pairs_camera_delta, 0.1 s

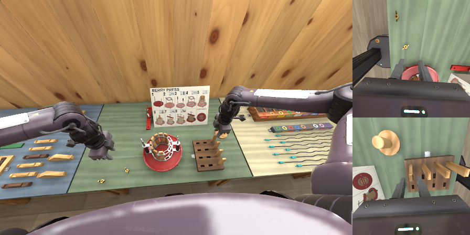R 248 90 707, -1 62 78, 8 78 -62, 29. L -316 175 571, 0 61 79, -7 -79 61, 34. Base. Camera 778, 0 -62 -79

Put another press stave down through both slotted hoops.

R: position x=-2 y=+12 z=+16 rotation rx=+0.3 ry=+0.1 rz=-0.6 | L: rotation rx=+0.0 ry=+0.1 rz=-0.1 | base forward=+0 left=+0 turn_left=+0.0
